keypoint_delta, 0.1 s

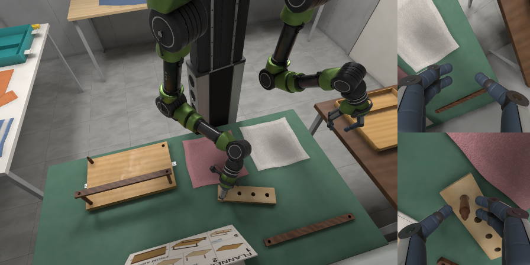R 84 914 368, 0 100 0, 50 0 86, 36, tips 0 -27 145, 12 27 147, -12 26 146. L 524 705 535, 0 100 0, 93 0 -37, 36, tips 0 27 145, 12 -26 147, -12 -26 146. Base. Camera 1773, -3 80 60, 100 4 0

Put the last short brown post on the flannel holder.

R500500500501500505497500497t500503500i500496500m500497500 L500500500504500498496500501t500500500i500500499m500500500 B500500500
